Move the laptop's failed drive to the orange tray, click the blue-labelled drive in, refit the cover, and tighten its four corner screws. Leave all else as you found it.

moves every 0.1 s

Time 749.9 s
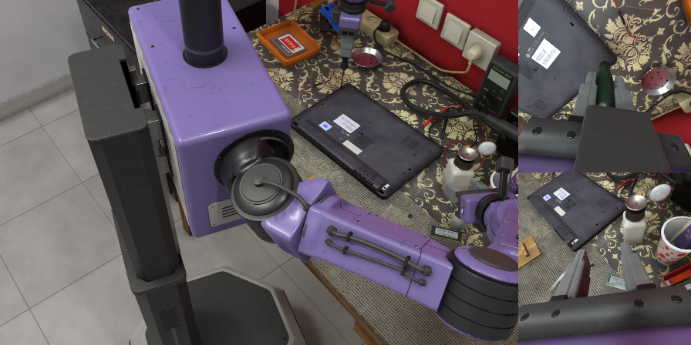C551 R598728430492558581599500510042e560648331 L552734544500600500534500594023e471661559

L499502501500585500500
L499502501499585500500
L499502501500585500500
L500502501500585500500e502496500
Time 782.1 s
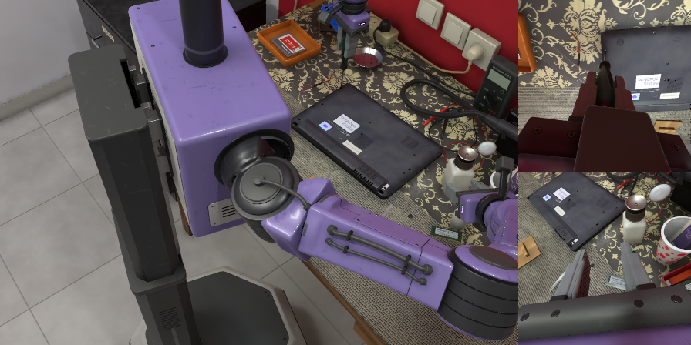C551 R598728430492558581599500510042e561648331 L551734545500600500545500411023e472656559

L500496500500451500500
L500498500500431500500
L499499500500421500500
L500499500500417500500e498507501
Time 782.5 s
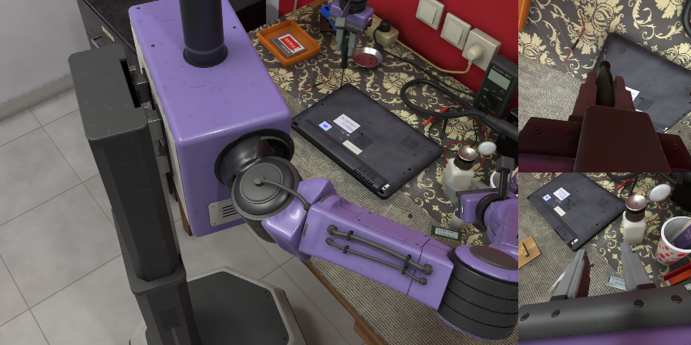C551 R598728430492558581599500510042e561648331 L552733545499600500587500451023e472657559

L500500500500416500500
L500500500500416500500
L500499500500416500500
L500500500500416500500
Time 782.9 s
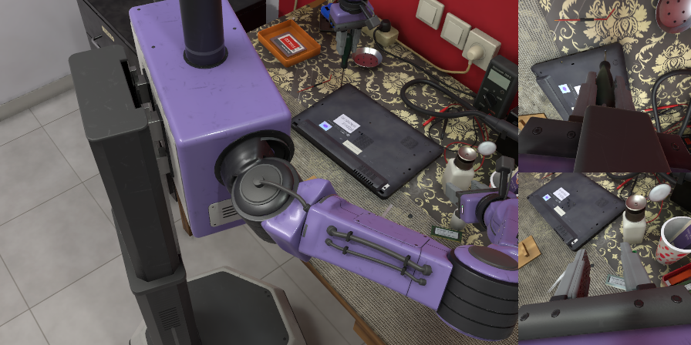C551 R598728430492558581599500510042e560648331 L552733545500600499593501537023e471659559

L500500500501416500500
Re500499500 L500500500501416500500e499507500
L500500499501416500500
L500500500500416500500
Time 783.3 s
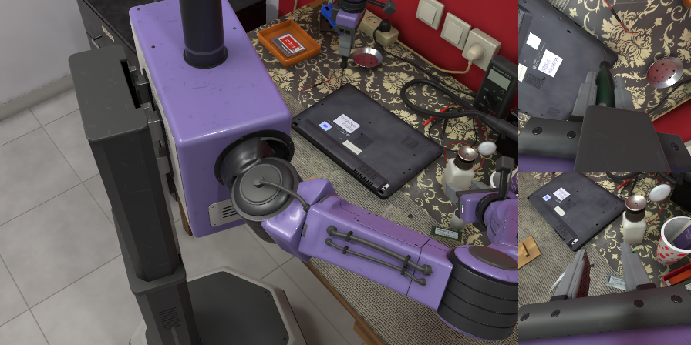C551 R598728430492558581599500510042e560648331 L552733545500600500529500596023e471660559

L500500500500416500500
L500500500500416500500
L500500500500415500500
L500499500500415500500e498507500
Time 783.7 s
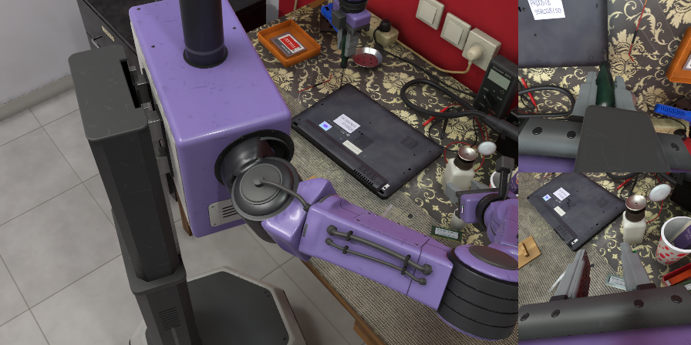C551 R598728430492558581599500510042e561648331 L552733545500600500443500582023e471662559

L500500500500416500500
L500499500500416501500
L499500500500416501500
L500500500500416501500
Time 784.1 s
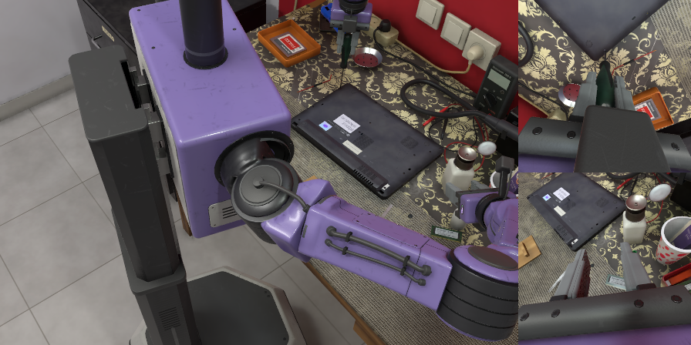C551 R598728430492558581599500510042e560648331 L552733545500600500400500507023e470664559

L500500500500416500500e500508499
L499500500500415500500
L499499500501415500500
L499500500500415500500
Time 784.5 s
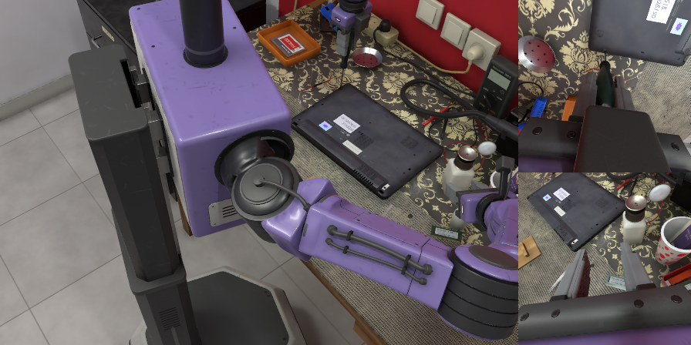C551 R598728430492558581599500510042e561648331 L552733545500600500424499435023e470666559

L500500500500420501500
L500500500500441500500
L500500500500465500500
hold
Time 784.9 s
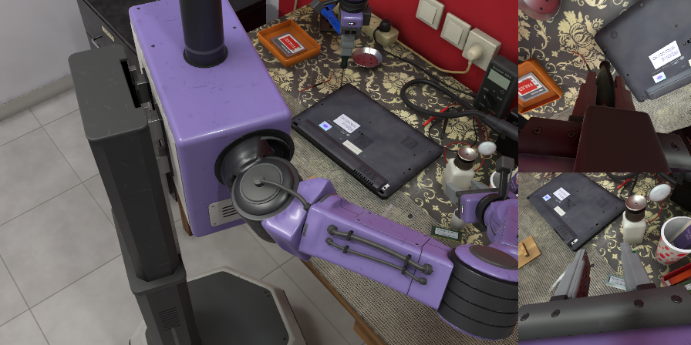C551 R598728430492558581599500510042e561648331 L552734545499600500496500400023e470667559

hold
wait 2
L500500499
L500501499
L500502499
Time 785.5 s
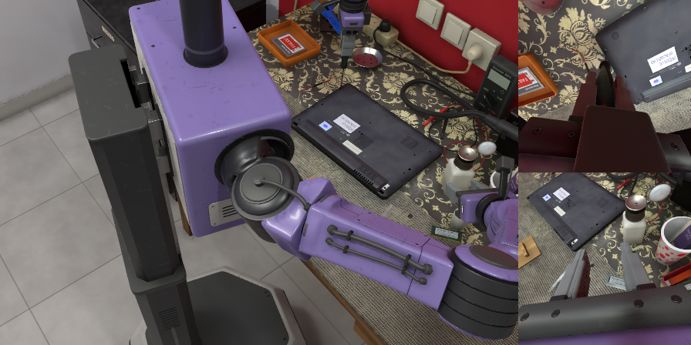C551 R598728430492558581599500510042e561648331 L552734545500600500501500400023e470667559

L500504499500504500500
L500504500500524500500
L500503500500549500500
L500502500500569500500e501498500
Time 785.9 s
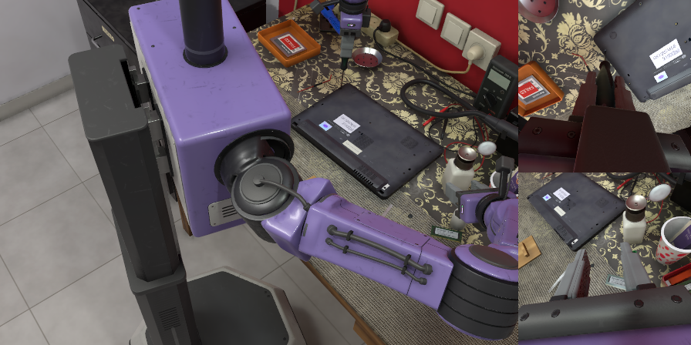C551 R598728430492558581599500510042e561648331 L552734545500600500482500402023e470667559

L500503500500579500500
L500503500500582500500
L500504500499584500500
L500504500499584500500
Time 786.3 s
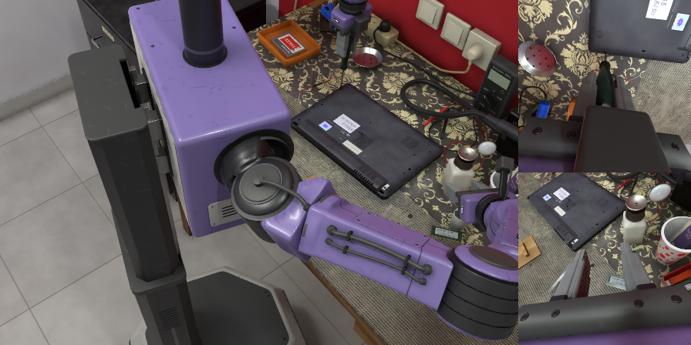C551 R598728430492558581599500510042e561648331 L552734545500600500414500449023e470665559

L500504500499585500500
L500504500500585500500e501498500
L500504500500585500500
L500504500500584500500
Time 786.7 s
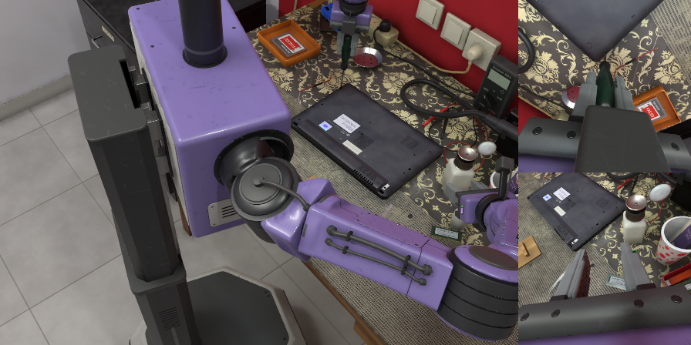C551 R598728430492558581599500510042e561648331 L552734545500600500406500535023e471664559

L500504500499584500500
L499504500499584500500
L499504500499585500500
L499504500500585500500
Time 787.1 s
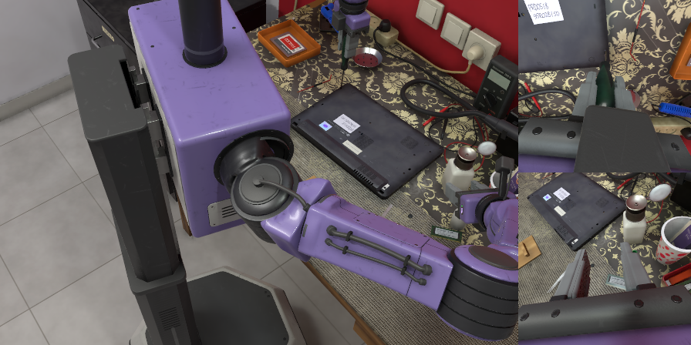C551 R598728430492558581599500510042e561648331 L552734545500600500469500595023e471662559

L499504500500585500500
L500504500500585500500e501497500
L500504500500584500500e501497500
L500504500500584500500e502497500
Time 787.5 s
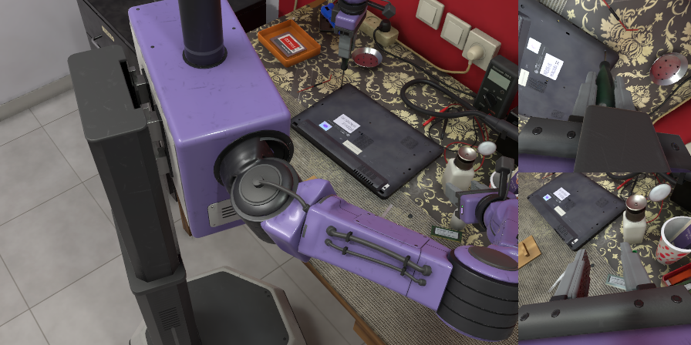C551 R598728430492558581599500510042e561648331 L552734544500600500555500584023e471660559

L500504501499585500500e501496500
L500504501499585500500e502497500
L500504501499585500500e501497500
L499504500500585500500e501498501
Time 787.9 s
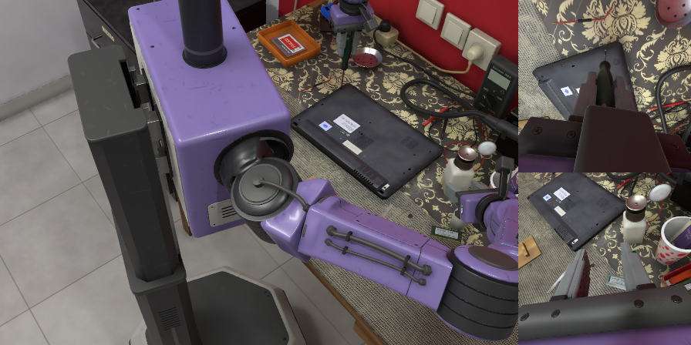C551 R598728430492558581599500510042e561648331 L552734545500600499600500510023e472659559

L499504500500585500500e501497500
L500504501500585500500
L500504501499581500500
L500504501499560500500
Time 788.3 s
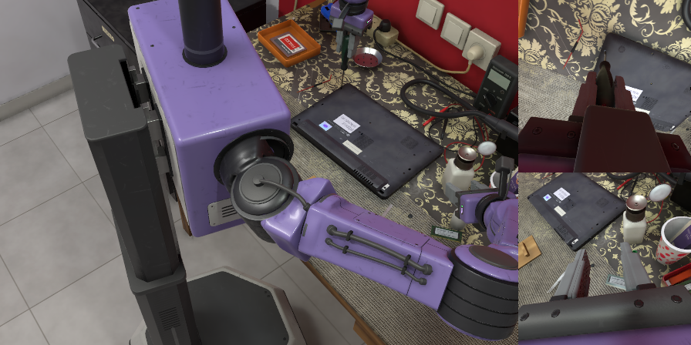C551 R598728430492558581599500510042e561648331 L552734545500600500570500429023e472657559

hold
L500504500500516500500
hold
hold
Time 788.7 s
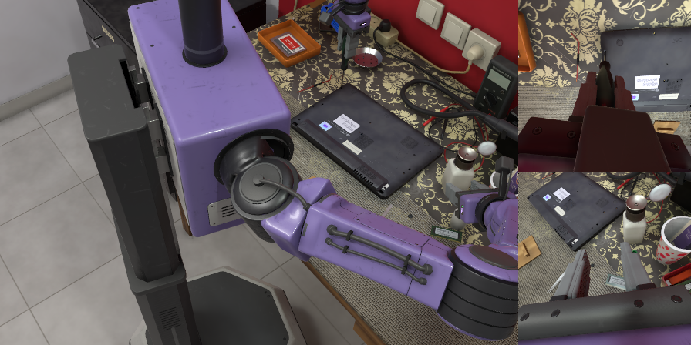C551 R598728430492558581599500510042e561648331 L552734545500600500546500411023e473656559

hold
hold
L499499501
L500494500499496500500
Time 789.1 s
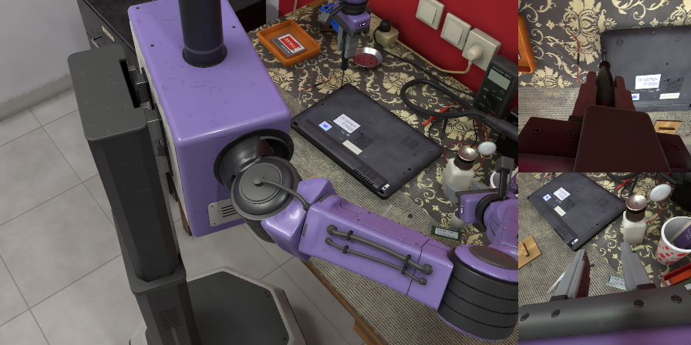C551 R598728430492558581599500510042e561648331 L552734545500600500544500410023e473656559

L500483499500476500500
L503473497500454500500
L509473490500435500500
L516479482500427501500
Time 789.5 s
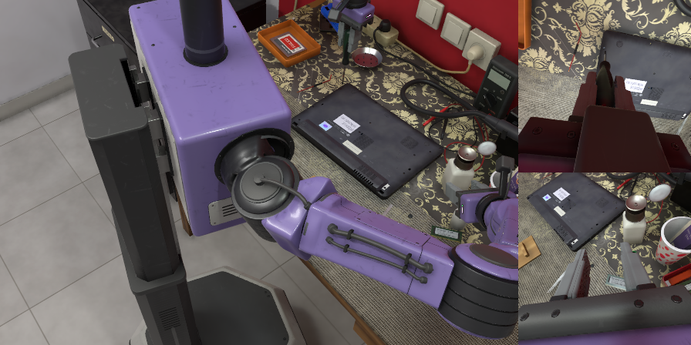C551 R598728430492558581599500510042e561648331 L552730544500600500567500425023e472655559

L523488476500423501500e526502494
L527495473500423501500e529507493
L529499472501422500500
L529500471500422499500
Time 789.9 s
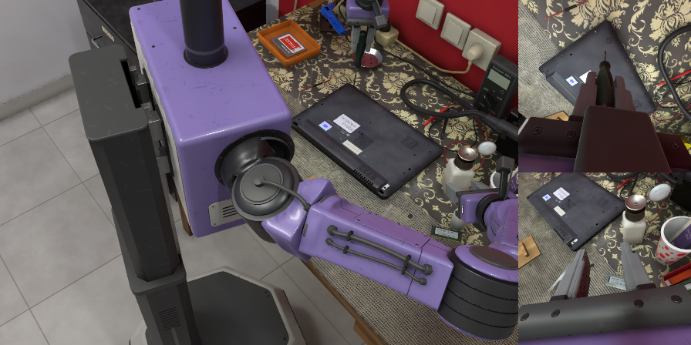C551 R598728430492558581599500510042e561648331 L560726536499600500600501507023e480656557

L529500471501422499500
L529499471500422499500
L529500471500421500500
L529500471500421500500
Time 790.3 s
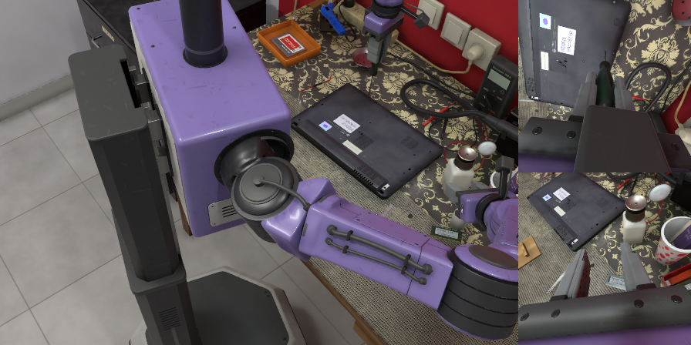C551 R598728430492558581599500510042e561648331 L569726528499600499562501579023e490658553

L529500471500421500500e530513483
L529500472501422500500e531513481
L529500472501422500500e531514479
L529500472501422500500e529514478
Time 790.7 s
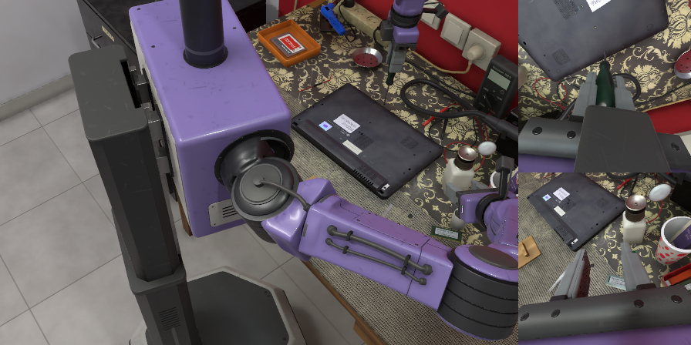C551 R598728430492558581599500510042e560648331 L578726519499600499483500599023e500662548

L530500472500421500500
L529500472500421500500
L530500472500421500500
L529500473501422500500
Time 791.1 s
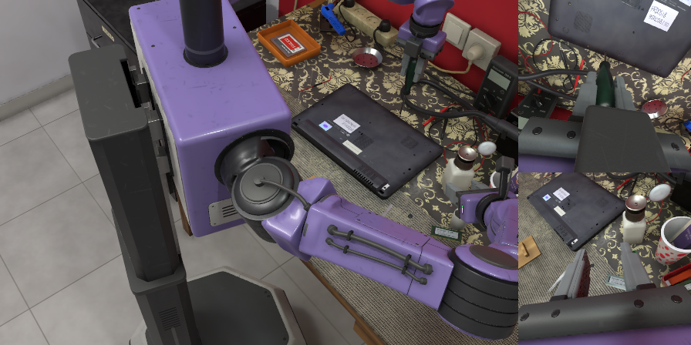C551 R598728430492558581599500510042e561648331 L587726511499600499416500554023e509666540

L529500472501422500500
L529500473501422500500
L529500473501422500500
L528500473500421500500
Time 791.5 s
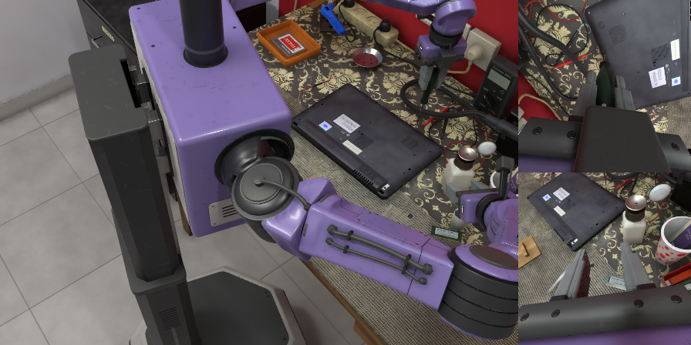C551 R598728430492558581599500510042e561648331 L595726503499600500401499484023e518669530

L528500473500421499500
L528500473500421500500
L527503474500422500500
L524505476500426500500
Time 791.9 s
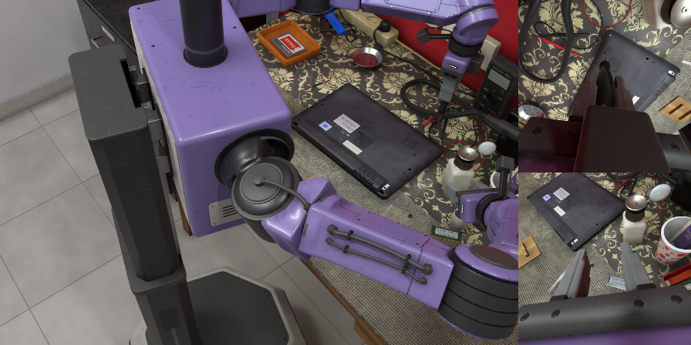C551 R598728430492558581599500510042e561648331 L605726494499600499455499411023e525670517

L517506483501445500500
hold
hold
L501500499500495499500
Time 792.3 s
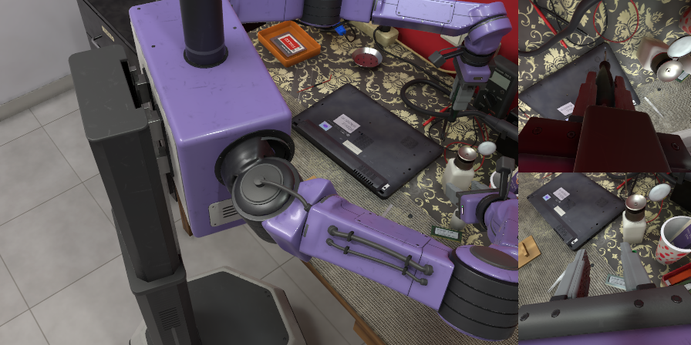C551 R598728430492558581599500510042e561648331 L610728490499600500500500400023e528671508

hold
hold
hold
L498506500
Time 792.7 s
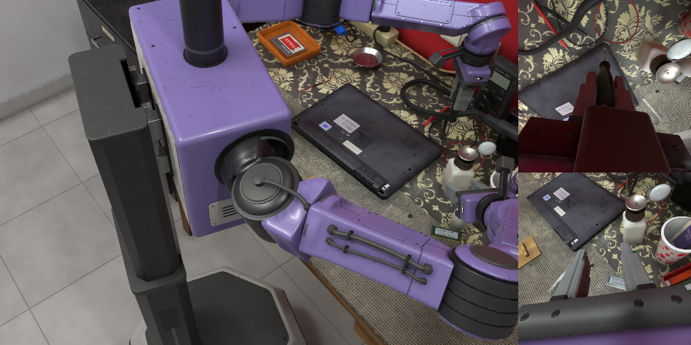C551 R598728430492558581599500510042e561648331 L610728490500600499502499400023e528671508

L497512500
L497515500
L498514500
L499510500
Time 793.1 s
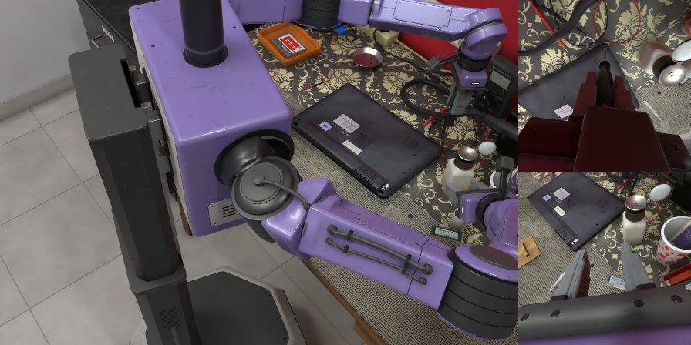C551 R598728430492558581599500510042e561648331 L609731490500600499502499400023e527673509

L500507500
L500505500
L500505500
hold
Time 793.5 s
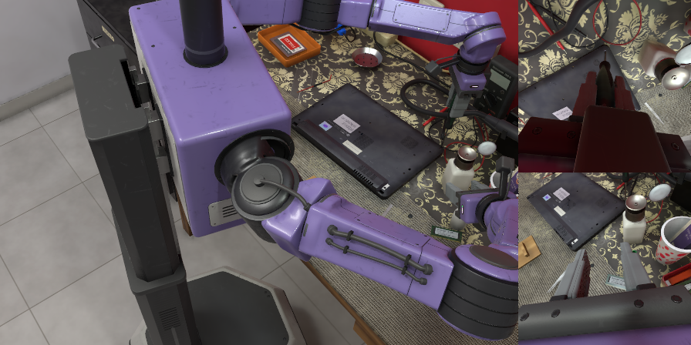C551 R598728430492558581599500510042e561648331 L609734490500600499502499400023e527674508

hold
hold
L499502500
L499503500
hold
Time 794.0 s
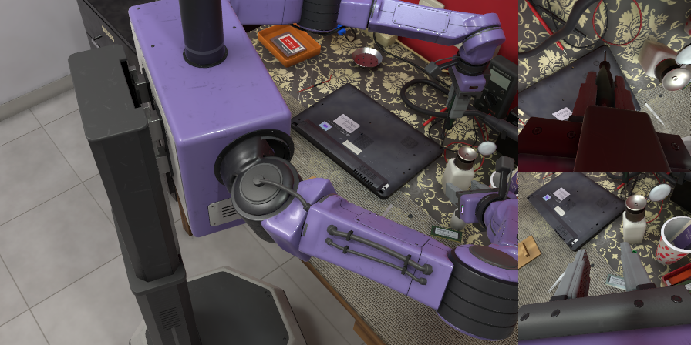C551 R598728430492558581599500510042e561648331 L609734490500600500502500400023e527674508

hold
L500504500
hold
L500503500
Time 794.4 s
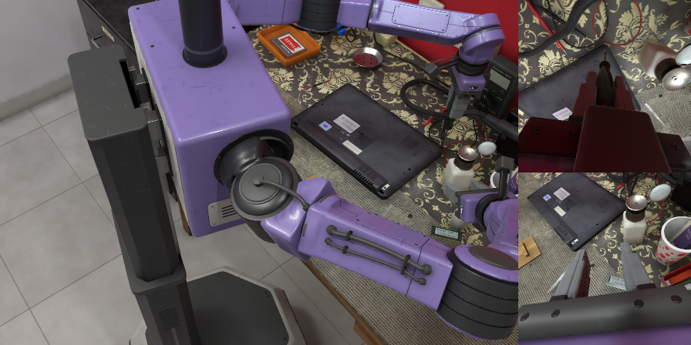C551 R598728430492558581599500510042e561648331 L609734490500600500502500400023e527674508

L500502500
L500501500500504501500
L500501500500525501500
L500501500500549500500
L499501500500569500500
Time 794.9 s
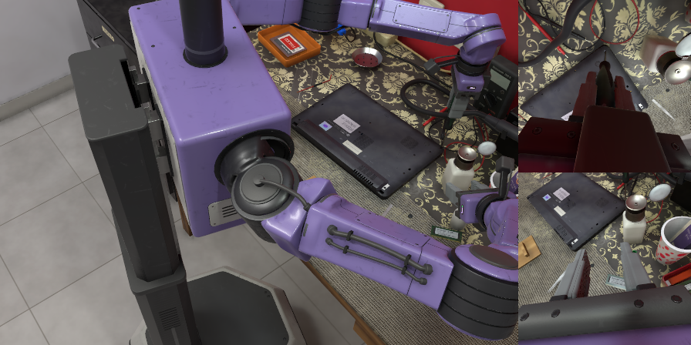C551 R598728430492558581599500510042e561648331 L609734490500600500483500401023e527674508

L499502501499579500500
L500502501499583500500e501497500
L500502500500584500500
L500502500500584500500
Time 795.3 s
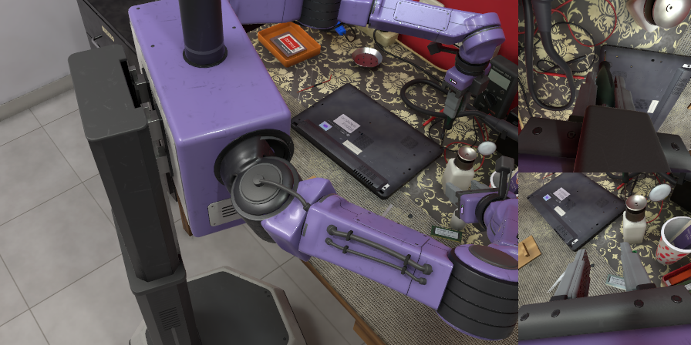C551 R598728430492558581599500510042e561648331 L609734490500600499421499438023e527672509

L500502500500585500500
L500502500500585500500
L500502500500585500500
L500502500500584500500
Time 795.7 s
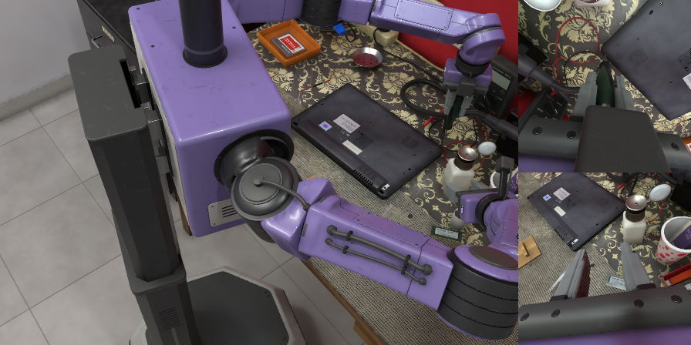C551 R598728430492558581599500510042e561648331 L609734490500600500406500534023e528670509

L500502500500584500500
L500502500500584500500
L500502500499585500500
L500502500499585500500
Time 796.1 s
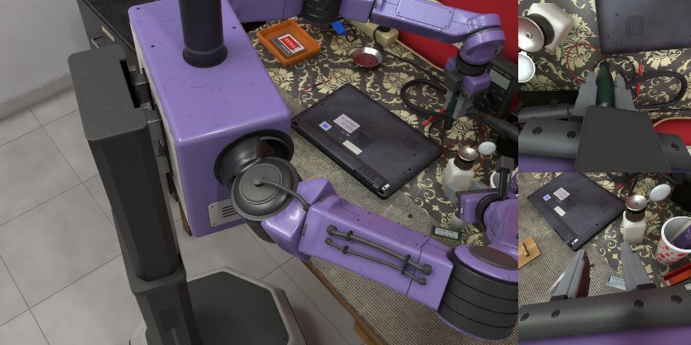C551 R598728430492558581599500510042e561648331 L609734490500600500467500595023e528668509

L500502500499585500500
L500502500499585500500
L500502500500584500500
L500502500500584500500
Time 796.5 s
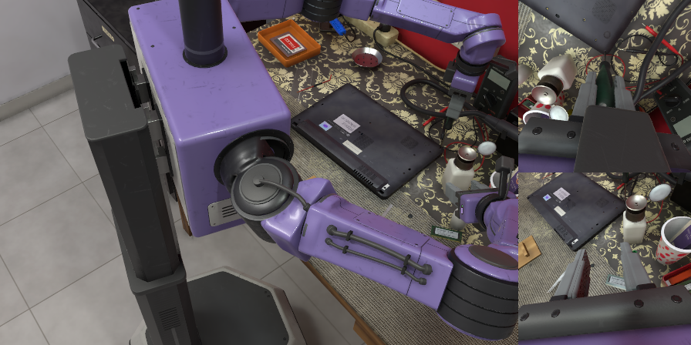C551 R598728430492558581599500510042e561648331 L609734490499600500554501584023e528667508

L500502500500584500500
L500502500499585500500
L500502500499585500500e500500500
L500502500499585500500
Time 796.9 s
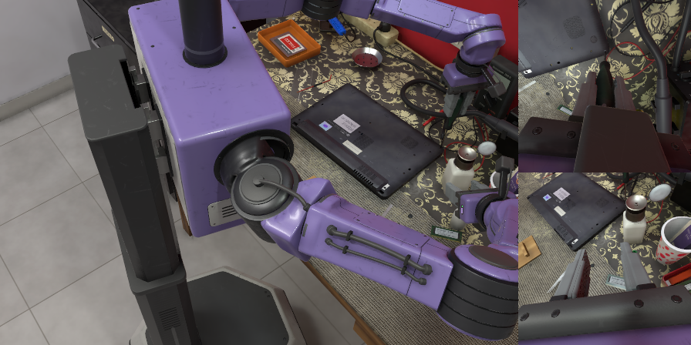C551 R598728430492558581599500510042e561648331 L609734490499600500599501511023e529665508

L500502500499585500500
L500502500499584500500
L500502500499580500500
L500502500499560500500
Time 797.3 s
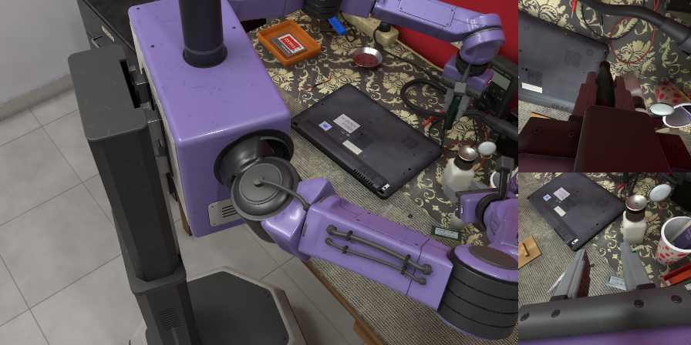C551 R598728430492558581599500510042e561648331 L609734490500600500571500430023e529665508

hold
L500502500500516500500
hold
hold
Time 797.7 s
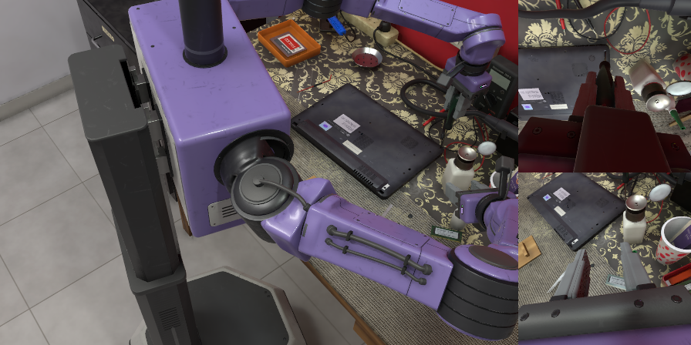C551 R598728430492558581599500510042e561648331 L609734490500600500546500411023e529664508

hold
hold
L500499500
L500496500500495500500
